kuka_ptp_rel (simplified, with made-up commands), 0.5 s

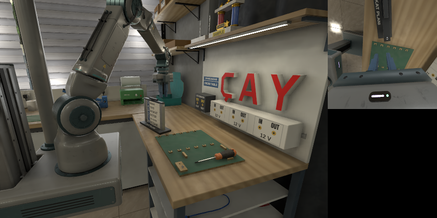R joints -26 26 25 94 -12 63 125, 428 363 1131, 0 0 -100, 94 33 0, 22. Torso joints 606. Base. Camera 192 -513 1285, 25 93 -25, 96 -27 -2

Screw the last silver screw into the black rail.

PTP_REL {A1 16.64, A2 -10.13, A3 4.46, A4 15.95, A5 3.31, A6 -6.55, A7 -42.83}
